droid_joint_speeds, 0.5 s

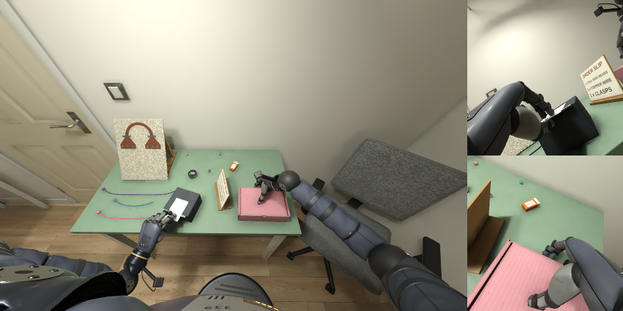R joints 33 28 -54 96 35 -66 53, 504 -53 65, -25 29 -92, 97 11 -23, 76, tips 15 1 125, 23 92 126, 6 93 125, -10 41 66, -22 39 60. L joints 16 66 -100 103 -94 -85 145, 337 295 81, 83 -15 -53, -52 9 -85, 6, tips 15 -35 124, 24 -55 126, 6 -58 126, -10 -40 66, -21 -39 59. Torso joints 823. Base. Head 8 47. Camera 128 11 714, 68 9 -73, 14 -99 0

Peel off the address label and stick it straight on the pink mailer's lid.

[0.00, 0.00, 0.00, 0.00, 0.00, 0.00, 0.00, 0.24, -0.001, 0.000, -0.003, 0.000, 0.000, 0.000, 0.000, 0.000, 0.000, 0.000, 0.000, 0.000, 0.000, 0.000, 0.000, 0.00, 0.00, 0.00, 0.00, 0.00, 0.00, 0.00, 1.00, 0.002, -0.014, -0.004, -0.002, 0.009, -0.004, 0.000, 0.009, -0.003, 0.000, 0.000, -0.002, 0.000, 0.000, -0.002, 0.000, 0.000, 0.000, 0.000, 0.00, 0.00]
